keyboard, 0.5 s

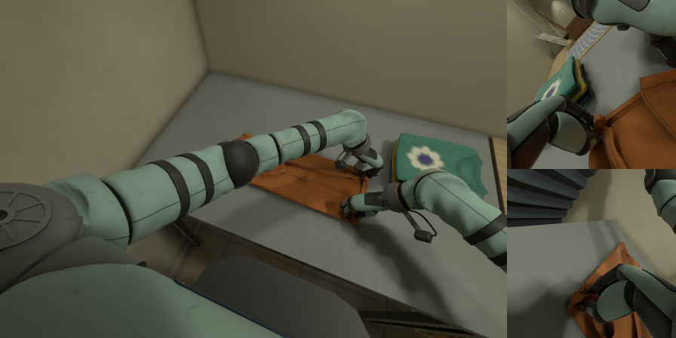R 240 574 208, 0 100 0, -96 0 29, 0, tips 13 36 103, 16 48 104, 4 47 103. L 295 576 331, 0 100 0, -98 0 18, 0, tips 14 -36 102, 18 -50 105, 3 -45 103. Base. Head 22 53. Camera 589, -3 85 53, 100 4 0

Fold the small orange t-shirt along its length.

R> thumb 0 1 -1 index 0 -1 -1 middle 0 -1 0 L> middle 0 1 -1
